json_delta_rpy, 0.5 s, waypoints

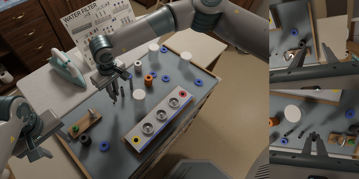R 654 95 123, 0 0 -100, 1 100 0, 14. L 601 377 176, 0 0 -100, 0 100 0, 58. Base. Camera 303 285 738, 41 -37 -83, -70 -71 -3

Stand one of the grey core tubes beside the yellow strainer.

{"right": {"position": {"x": -154.6, "y": -8.1, "z": 21.3}, "rotation": {"roll": -0.1, "pitch": 0.1, "yaw": 0.0}, "grip": 0.07}, "left": {"position": {"x": 0.0, "y": -0.3, "z": 0.1}, "rotation": {"roll": 0.1, "pitch": 0.0, "yaw": 0.0}}, "base": {"forward": 0.1, "left": -0.1, "turn_left": 0.0}}
